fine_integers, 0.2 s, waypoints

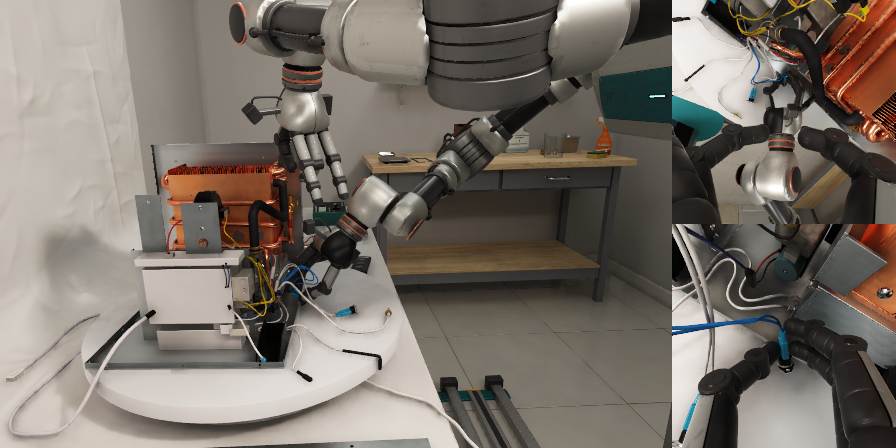R 682 -7 117, 59 26 -76, 62 -75 23, 6, tips 0 -12 145, 23 9 147, 0 11 146, -23 103 129. L 659 79 363, 16 -25 -96, 66 -70 29, 23, tips 0 21 129, 23 -103 129, 0 -20 131, -23 -102 129. Base. Camera 475 794 475, 16 -95 -26, -99 -16 -3
68186,-737,11660,-27186,-11068,-10785,556,0,-1193,14486,2303,884,14684,0,1133,14644,-2303,10297,12874,65915,7930,36346,26482,10388,782,2343,0,2115,12900,2303,-10262,12913,0,-1997,13085,-2303,-10217,12922,0,0,0

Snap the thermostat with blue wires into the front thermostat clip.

68221,-721,11652,-27156,-11137,-10769,0,0,-893,14438,2303,511,14680,0,813,14634,-2303,10219,12860,65928,7936,36335,26482,10387,780,2381,0,2061,12918,2303,-10298,12938,0,-1920,13060,-2303,-10297,12937,0,-2,-2
